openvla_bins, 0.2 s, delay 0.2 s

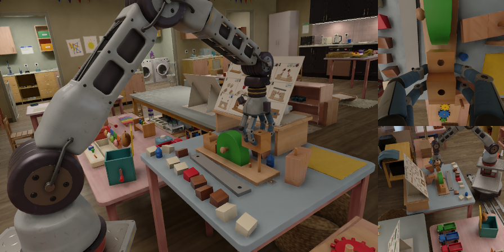R 236 42 856, 8 95 31, 85 -23 47, 41, tips 18 -28 146, 18 29 146, -18 29 146, -18 -28 146. Base. Camera 472, -9 -95 -31

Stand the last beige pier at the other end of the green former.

128 133 130 128 126 127 53 128 128 128 128 128 128 128 128 128 128 128 128 128 128 128
